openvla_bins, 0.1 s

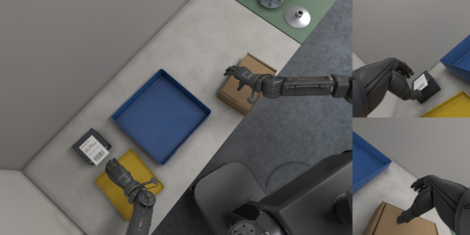R 245 -158 1065, -21 12 97, -64 -77 -5, 75, tips 13 -5 105, 18 83 105, 3 83 105, -11 83 102, -24 83 88. L -232 191 976, -42 -19 89, 56 71 42, 40, tips 13 -13 105, 18 -65 106, 3 -65 106, -10 -66 102, -23 -68 92. Base. Camera 1986, 1 -26 -96

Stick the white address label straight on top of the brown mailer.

128 128 128 128 128 128 236 128 128 128 128 128 128 128 128 128 128 128 128 128 128 128 120 130 132 128 126 127 126 128 128 128 128 128 128 128 128 128 128 128 128 128 128 128 128 128 128
